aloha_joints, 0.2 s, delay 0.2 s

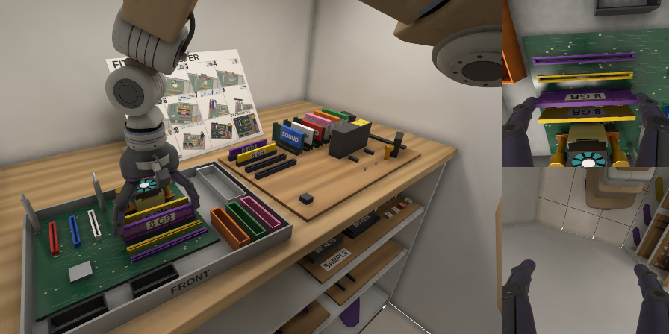R joints 152 4 -146 69 -85 71 35, 404 -243 379, 0 0 -100, 0 100 0, 126, tips 0 -74 146, 0 74 147. L joints 51 137 -120 93 -27 25 35, -131 667 45, 1 3 -100, -95 31 0, 126, tips 0 72 146, 0 -71 147. Torso joints 480. Base. Camera -356 288 378, 70 53 -49, 61 -79 2
[0.894, 2.395, -2.097, 1.630, -0.479, 0.429, 0.606, 1.00, 0.000, 0.072, 0.146, 0.000, -0.071, 0.147, 2.659, 0.061, -2.543, 1.198, -1.480, 1.247, 0.612, 1.00, 0.000, -0.074, 0.146, 0.000, 0.074, 0.147, 0.480, 0.000, 0.000, 0.000]

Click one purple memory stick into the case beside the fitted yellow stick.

[0.941, 2.362, -2.146, 1.600, -0.465, 0.413, 0.600, 0.89, 0.000, 0.025, 0.150, 0.000, 0.000, 0.142, 2.662, 0.056, -2.542, 1.198, -1.482, 1.250, 0.613, 1.00, 0.000, -0.074, 0.146, 0.000, 0.074, 0.147, 0.479, 0.000, 0.000, 0.000]
